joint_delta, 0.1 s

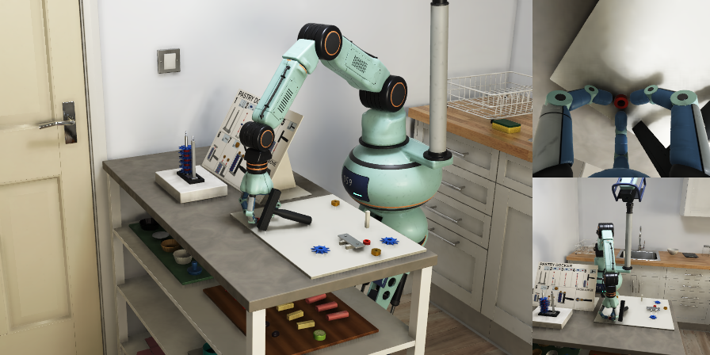R joints -17 47 86 -2 42 -85, 541 165 873, 0 0 -100, -24 97 0, 28, tips 0 -22 132, 19 11 132, -19 11 132. Torso joints 308. Base. Camera 1498 1942 1717, -46 -82 -33, -88 48 1

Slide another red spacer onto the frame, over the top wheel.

R500503500500496500501t500500500i501500500m500500500
